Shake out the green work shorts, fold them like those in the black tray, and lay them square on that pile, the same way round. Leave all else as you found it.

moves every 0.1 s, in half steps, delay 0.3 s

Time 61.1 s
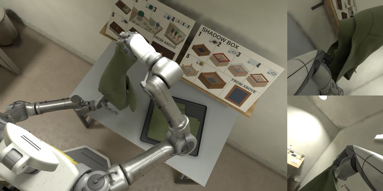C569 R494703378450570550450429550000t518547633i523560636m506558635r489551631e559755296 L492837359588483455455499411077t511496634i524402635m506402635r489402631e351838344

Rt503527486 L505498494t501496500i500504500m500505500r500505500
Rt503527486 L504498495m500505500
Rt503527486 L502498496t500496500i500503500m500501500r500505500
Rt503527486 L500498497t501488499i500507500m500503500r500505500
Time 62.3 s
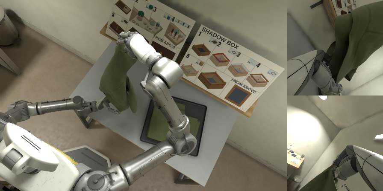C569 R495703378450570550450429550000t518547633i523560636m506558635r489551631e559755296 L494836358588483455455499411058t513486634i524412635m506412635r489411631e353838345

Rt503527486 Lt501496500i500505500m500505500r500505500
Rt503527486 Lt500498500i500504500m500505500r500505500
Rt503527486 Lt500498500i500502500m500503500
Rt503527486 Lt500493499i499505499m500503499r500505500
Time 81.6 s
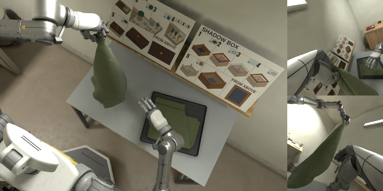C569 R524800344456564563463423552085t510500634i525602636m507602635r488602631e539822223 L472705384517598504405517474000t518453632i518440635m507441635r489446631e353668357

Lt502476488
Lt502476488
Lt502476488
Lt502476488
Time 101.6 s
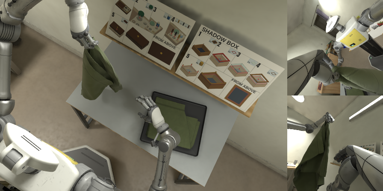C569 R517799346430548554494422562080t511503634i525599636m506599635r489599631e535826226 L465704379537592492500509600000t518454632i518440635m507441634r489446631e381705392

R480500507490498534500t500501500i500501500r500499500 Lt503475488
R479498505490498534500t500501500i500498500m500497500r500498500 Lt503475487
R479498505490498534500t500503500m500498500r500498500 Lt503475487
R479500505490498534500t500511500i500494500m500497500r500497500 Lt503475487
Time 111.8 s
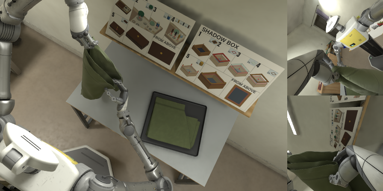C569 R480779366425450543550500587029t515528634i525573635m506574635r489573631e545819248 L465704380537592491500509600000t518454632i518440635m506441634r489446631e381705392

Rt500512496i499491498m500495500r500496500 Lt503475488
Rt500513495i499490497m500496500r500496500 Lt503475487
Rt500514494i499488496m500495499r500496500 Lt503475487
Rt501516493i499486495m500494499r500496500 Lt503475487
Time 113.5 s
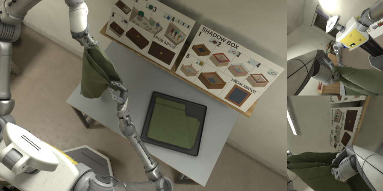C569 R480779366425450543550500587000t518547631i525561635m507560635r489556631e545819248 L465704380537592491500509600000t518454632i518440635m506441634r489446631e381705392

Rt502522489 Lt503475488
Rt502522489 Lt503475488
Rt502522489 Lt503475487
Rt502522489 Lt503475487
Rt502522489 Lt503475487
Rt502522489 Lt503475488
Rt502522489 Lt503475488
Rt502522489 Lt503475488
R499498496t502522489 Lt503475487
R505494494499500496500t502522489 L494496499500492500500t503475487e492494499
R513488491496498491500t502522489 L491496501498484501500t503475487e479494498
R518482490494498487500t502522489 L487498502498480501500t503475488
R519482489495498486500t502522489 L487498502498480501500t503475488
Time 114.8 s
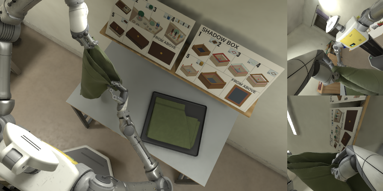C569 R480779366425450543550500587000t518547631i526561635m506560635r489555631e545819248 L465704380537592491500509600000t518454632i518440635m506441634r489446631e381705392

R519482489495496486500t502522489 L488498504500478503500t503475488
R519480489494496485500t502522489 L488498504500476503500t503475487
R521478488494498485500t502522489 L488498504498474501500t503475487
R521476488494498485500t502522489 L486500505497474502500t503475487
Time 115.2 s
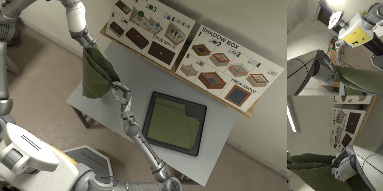C569 R484777365421458544549499587000t518547631i526561635m506560635r489555631e555808247 L463704381537593495487510599000t518454632i518440635m507441634r489446631e374704391

R521476488494498485500t502522489 L485500506497474502500t503475488
R521474488493496483500t502522489 L485500506498474501500t503475488e465494493
R520474491493496483500t502522489 L486500505498472501500t503475488e464492491
R520472491495496482500t502522489 L486500505497470502500t503475487e465494493
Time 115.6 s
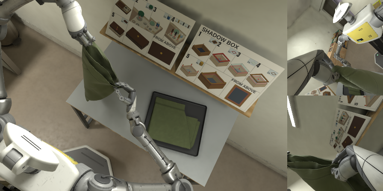C569 R488773363416469544547498588000t518547631i526561635m506560635r489555631e564791245 L461704382535594501468511594000t518454632i518440635m507441634r489446631e367704391

R519472489495496482500t502522489 L485502506497472502500t503475487e468496493
R519472492492496481500t502522489 L485502506500472503500t503475488
R519472492492498481500t502522489 L485502506498470504500t503475488
R517468493493498480500t502522489e507400495 L485502506497468502500t503475488
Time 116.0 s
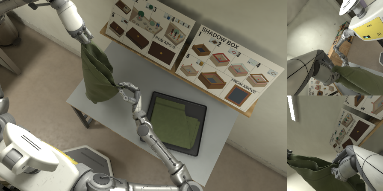C569 R493769361412482543545497589000t518547631i526561635m506560635r489555631e570773242 L459705384533594506449512585000t518454632i518440635m507441634r489446631e359703389

R515468494493496480500t502522489e500396497 L485502506497468502500t503475488
R514468495491496480500t502522489 L483502507498468501500t503475488
R514468495491496480500t502522489 L484502509500468503500t503475488
R512466496493496480500t502522489r500499500 L486504508498468504500t503475488
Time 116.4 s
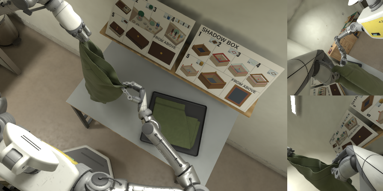C569 R498763359409498542542495591000t518547631i526561635m506560635r489555631e572747239 L456706387528595512429512569000t518454632i518440635m507441634r489446631e350701386

R510466498493496480500t502522489 L489504508497468502500t503475488
R508466501491498480500t502522489 L489504508498468501500t503475488
R507464503491498480500t502522489 L484504509498468504500t503475488e481490484
R506462501492496479500t502522489 L484504509498468504500t503475488e484488484
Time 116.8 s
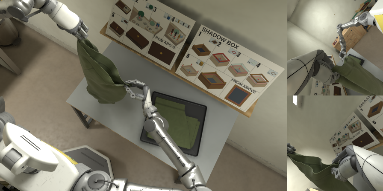C569 R501758359409512539539495592000t518547631i526561635m506560635r489555632e570733238 L453707389522596516416511553000t518454632i518440635m507441634r489446631e345700384

R504462499493496480500t502522489 L486506508498470501500t503475488e485492489
R506460501493496480500t502522489 L486506508498470501500t503475488
R505462504492496479500t502522489e469432505 L487508509498468504500t503475488
R505462504492496479500t502522489 L487508509498468504500t503475488
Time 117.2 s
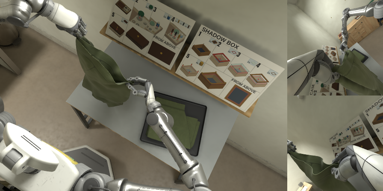C569 R503752359411527536537496593000t518548631i526561635m506560635r489555632e565715238 L450709391516597519405510531000t518454632i518440635m507441634r489446631e341698380

R503462500492498481500t502522489 L489510508498470504500t503475488
R503460500492498481500t502522489 L486510508498470501500t503475488
R503460500493498480500t502522489e478464503 L486510508498470501500t503475488
R502462503495498482500t502522489e487478502 L487510509500470503500t503475488
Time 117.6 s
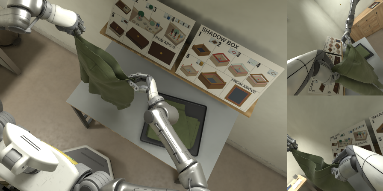C569 R505745360415541532533496594000t518548631i526561635m506560635r489555632e559701238 L448711394509598520401508508000t518454632i518440635m507441634r489446631e338697378

R501464502493498483500t502522489e489484505 L490510507498472504500t503475488
R503464500493496483500t502522489e492488506 L490512507498474504500t503475488
R504464502494496485500t502522489e496492508 L490512507500474503500t503475488
R501466502494498485500t502522489e495490511 L489510508500474503500t503475488
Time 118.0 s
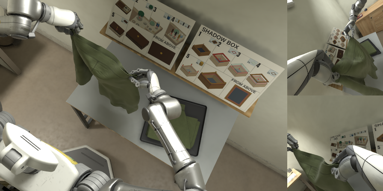C569 R506737360421554528531497595000t518548631i526561635m506560635r489555632e554692237 L445714396503598520401506485000t518454632i518440635m507441634r489446631e336696377

R501466502494498485500t502522489e491486511 L489510508498474501500t503475488
R498466501494498485500t502522489 L487510506497476502500t503475488
R498468501495498486500t502522489 L489510505498478504500t503475488
R498470501495498486500t502522489 L490508507500478503500t503475488
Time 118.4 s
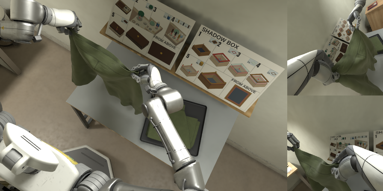C569 R508731361427565523529498596000t518548631i526561635m506560635r489555632e552690238 L443717398497598518406503466000t518454632i518440635m506441634r489446631e336695376

R498470501496496488500t502522489 L492510506500480503500t503475488
R500472500496498488500t502522489 L492508503500482503500t503475488e506492498
R499484498t502522489 L496504501500488500500t503475488
R498492497t502522489 Lt503475488
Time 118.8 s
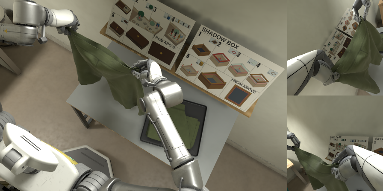C569 R508725362434573519527499596000t518548631i526561635m506560635r489555632e550686239 L441720400492599515413501450000t518454632i518440635m506441634r489446631e336694376

Rt502522489 Lt503475488
Rt502522489 Lt503475488
Rt502522489 Lt503475488
Rt502522489 Lt503475488
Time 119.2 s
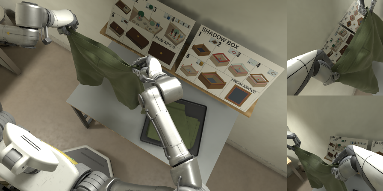C569 R508721362438577517526500596000t518548631i526561635m506560635r489555632e548684240 L440721401490599514418500442000t518454632i518440635m506441634r489446631e337693375

Rt502522489 Lt503475488
Rt502522489 Lt503475488
Rt502522489 Lt503475488
Rt502522489 Lt503475488
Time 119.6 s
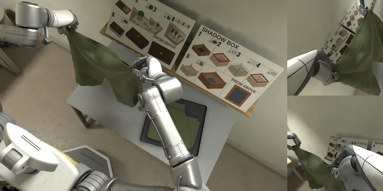C569 R508721362438577517526500596000t518548631i526561635m506560635r489555632e548684241 L440721401490599514418500443000t518454632i518440635m506441634r489446631e337693375

Rt502522489 Lt503475488
Rt502522489 Lt503475488
Rt502522489 Lt503475488
Rt502522489 Lt503475488
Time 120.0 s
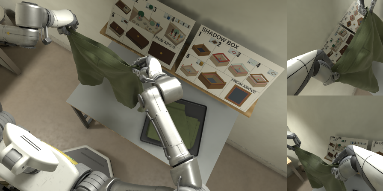C569 R508721362438577517526500596000t518548631i526561635m506560635r489555632e548684240 L440721401490599514418500443000t518454632i518440635m506441634r489446631e337693375

Rt502522489 Lt503475488
Rt502522489 Lt503475488
Rt502522489 Lt503475488
Rt502522489 Lt503475488
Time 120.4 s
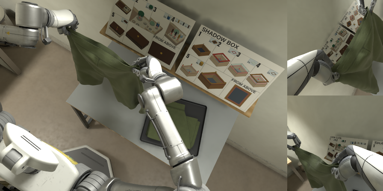C569 R508721362438576517526500596000t518548631i526561635m506560635r489555632e548684240 L440721401490599514418500443000t518454632i518440635m506441634r489446631e337693375

Rt502522489 Lt503475488
Rt502522489 Lt503475488
Rt502522489 Lt503475488
Rt502522489 Lt503475488
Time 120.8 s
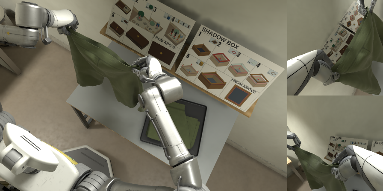C569 R508721362438576517526500596000t518548631i526561635m506560635r489555632e548684240 L440721401490599514418500443000t518454632i518440635m506441634r489446631e337693375

Rt502522489 Lt503475488
Rt502522489 Lt503475488
Rt502522489 Lt503475488
Rt502522489 Lt503475488
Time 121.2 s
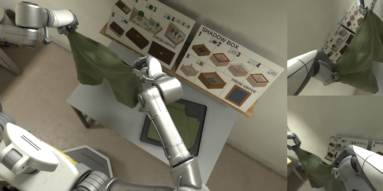C569 R508721362438576517526500596000t518548631i526561635m506560635r489555632e548684240 L440721401490599514418500443000t518454632i518440635m506441634r489446631e337693375

Rt502522489 Lt503475488
Rt502522489 Lt503475488
Rt502522489 Lt503475488
Rt502522489 Lt503475488
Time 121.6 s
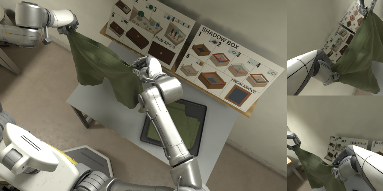C569 R508721362438576517526500596000t518548631i526561635m506560635r489555632e548684240 L440721401490599514418500443000t518454632i518440635m506441634r489446631e337693375

Rt502522489 Lt503475488
Rt502522489 Lt503475488
Rt502522489 Lt503475488
Rt502522489 Lt503475488
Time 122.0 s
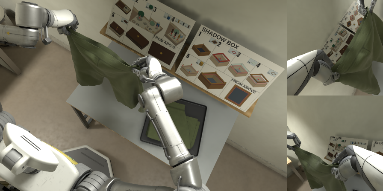C569 R508721362438576517526500596000t518548631i526561635m506560635r489555632e548684240 L440721401490599514418500443000t518454632i518440635m506441634r489446631e337693375

Rt502522489 Lt503475488
Rt502522489 Lt503475488
Rt502522489 Lt503475488
Rt502522489 Lt503475488
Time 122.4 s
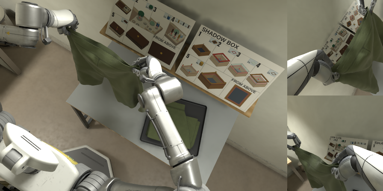C569 R508721362438576517526500596000t518548631i526561635m506560635r489555632e548684240 L440721401490599514418500443000t518454632i518440635m506441634r489446631e337693375

Rt502522489 Lt503475488
Rt502522489 Lt503475488
Rt502522489 Lt503475488
Rt502522489 Lt503475488
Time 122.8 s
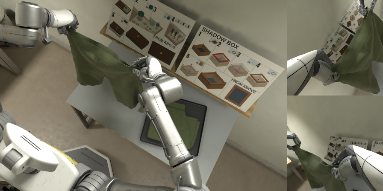C569 R508721362438576517526500596000t518548631i526561635m506560635r489555632e548684240 L440721401490599514418500443000t518454632i518440635m506441634r489446631e337693375

Rt502522489 Lt503475488
Rt502522489 Lt503475488
Rt502522489 Lt503475488
Rt502522489 Lt503475488
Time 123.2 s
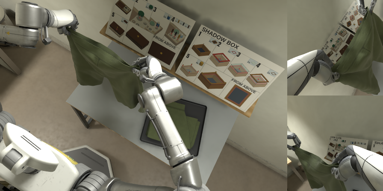C569 R508721362438576517526500596000t518548631i526561635m506560635r489555632e548684240 L440721401490599514418500443000t518454632i518440635m506441634r489446631e337693375

Rt502522489 Lt503475488
Rt502522489 Lt503475488
Rt502522489 Lt503475488
R502482499t502522489 L500482500t503475488
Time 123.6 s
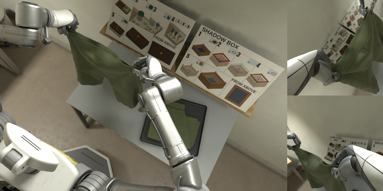C569 R508721362438576517526500596000t518548631i526561635m506560635r489555632e548684240 L440721401490599514418500443000t518454632i518440635m506441634r489446631e337693375

R516406513t502522489e490484524 L503406518t503475488
R528338522t502522489e478470542 L506338533t503475488
R516374513500498500500t502522489e481476535 L503374522t503475488
R500468497t502522489 L497468500t503475488
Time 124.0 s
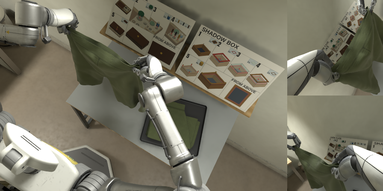C569 R510713363438576517527500596000t518547631i526561635m506560635r489555632e547683242 L440713403491599514418500443000t518454632i518440635m506441634r489446631e339691375

R481594467t502522489 L479594466t503475488
R464688438500502500500t502522489e531542437 L462688439t503475488e413562505
R463664440500500500500t502522489e520532449 L464664442t503475488
R477566467t502522489 L480570468t503475488
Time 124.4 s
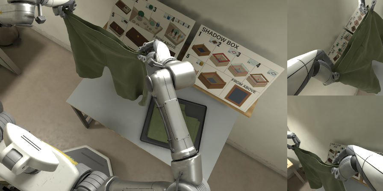C569 R512701365438577517526500597000t518548631i526561635m506559635r489554632e545680245 L441701405491599514418500443000t518454632i518440635m506441634r489446631e345686374

R510442515t502522489 L509444513t503475488
R537332557t502522489e478462562 L535332556498500501500t503475488
R538316561t502522489e469454573 L538316561t503475488
R516394530t502522489 L519398531t503475488
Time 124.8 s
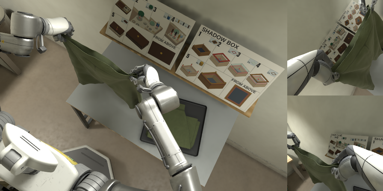C569 R506726356438577517526500597000t518547631i526561635m506559635r489554632e550687235 L435725397490598515418501442000t518454632i518440635m506441634r489446631e331695374

R492516489t502522489 L492516489t503475488
R468634447t502522489e525534448 L468634447t503475488e431546502
R457688428t502522489e528542436 L455688429t503475488e413562502
R467628450t502522489 L469628449t503475488e448542502
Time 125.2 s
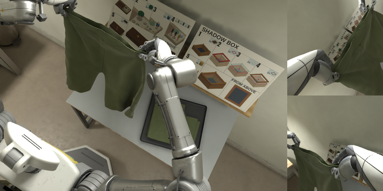C569 R513699366438577516526500597000t518548631i526561635m506559635r489554632e545680246 L442699407490599513418500443000t518454632i518440635m506441634r489446631e345686374

R491540487t502522489 L492542486t503475488
R517480525t502522489 L514482524t503475488
R525458539t502522489 L523460540t503475488
R516468526t502522489 L517468527t503475488
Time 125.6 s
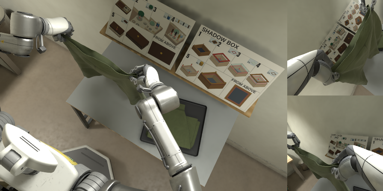C569 R506727355438577517526499597000t518548631i526561635m506559635r489554632e549687235 L435726396491598515418501443000t518454632i518440635m506441634r489446631e331695374

Rt502522489 Lt503475488
Rt502522489 Lt503475488
R496494491t502522489 Lt503475488
Rt502522489 L498496497500500500500t503475488
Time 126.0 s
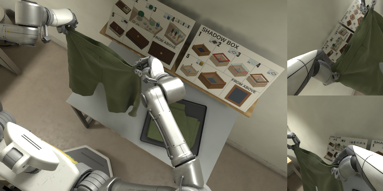C569 R510722362438577516526501597000t518548631i526561635m506559635r489554632e549685240 L439722403490599514418500443000t518454632i518440635m506441634r489446631e336694376

R501500502t502522489 Lt503475488
R502500503t502522489 L501500502t503475488
R503500500t502522489 Lt503475488
R500498497t502522489 Lt503475488
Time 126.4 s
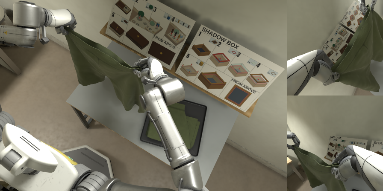C569 R510721361438577517526500597000t518548631i526561635m506559635r489554632e549685240 L438721402490599514418500443000t518454632i518440635m506441634r489446631e336694375

Rt502522489 Lt503475488
Rt502522489 Lt503475488
Rt502522489 Lt503475488
Rt502522489 Lt503475488
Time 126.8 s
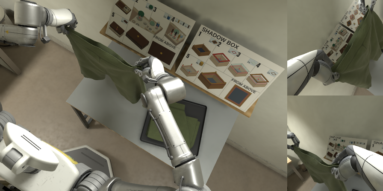C569 R510722362438577517526500597000t518548631i526561635m506559635r489554632e549686240 L438721402490599514418500443000t518454632i518440635m506441634r489446631e336694375

Rt502522489 Lt503475488
Rt502522489 Lt503475488
Rt502522489 Lt503475488 B496500500
Rt502522489 Lt503475488 B486500500
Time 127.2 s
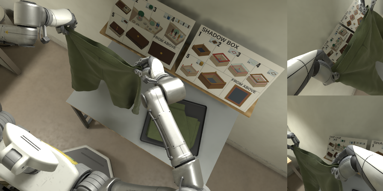C569 R510722362438577517526500597000t518548631i526561635m506559635r489554632e549686240 L438721402490599514418500443000t518454632i518440635m506441634r489446631e336694375

Rt502522489 Lt503475488 B473500500
Rt502522489 Lt503475488 B461500500
Rt502522489 Lt503475488 B450500500
Rt502522489 Lt503475488 B442500500
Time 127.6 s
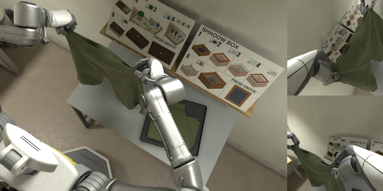C569 R509722360438577516526501597000t518548631i526561635m506559635r489554632e548686238 L437722400490599513418499443000t518454632i518440635m506441634r489446631e334694373

Rt502522489 Lt503475488 B437500500
Rt502522489 Lt503475488 B436500500
Rt502522489 Lt503475488 B437500500
Rt502522489 Lt503475488 B440500501
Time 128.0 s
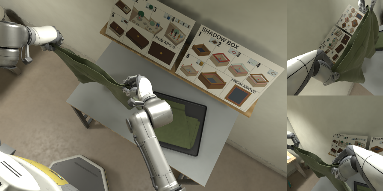C569 R495721335438577517526500597000t518548631i526561635m506559635r489554632e535686214 L423721375490599514418500443000t518454632i518440635m506441634r489446631e321694349

Rt502522489 Lt503475488 B446500501
Rt502522489 Lt503475488 B454500500
Rt502522489 Lt503475488 B464500500
Rt502522489 Lt503475488 B477500500
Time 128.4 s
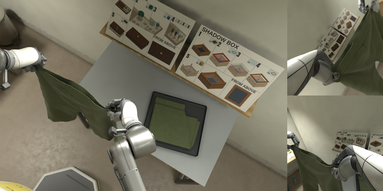C569 R484722316438577516526500597000t518548631i526561635m506559635r489554632e525686197 L412721356490599514418500442000t518454632i518440635m506441634r489446631e311694332

Rt502522489 Lt503475488 B490500500
Rt502522489 Lt503475488
Rt502522489 Lt503475488
Rt502522489 Lt503475488
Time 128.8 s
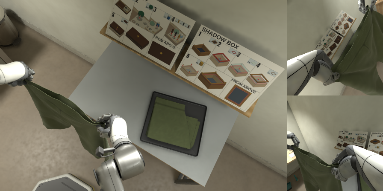C569 R477721303438577517526500597000t518548631i526561635m506559635r489554631e517685184 L405721343490598514418500442000t518454632i518440635m506441634r489446631e304694319

Rt502522489 Lt503475488
Rt502522489 Lt503475488
Rt502522489 Lt503475488
Rt502522489 Lt503475488
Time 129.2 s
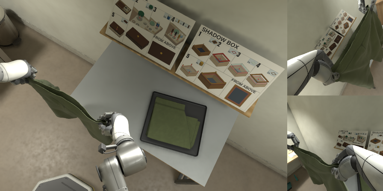C569 R479722305438577516526500597000t518548631i526561635m506559635r489554632e517686183 L406722346490599514418499442000t518454632i518440635m506441634r489446631e304694318

Rt502522489 Lt503475488
Rt502522489 Lt503475488
Rt502522489 Lt503475488
Rt502522489 Lt503475488
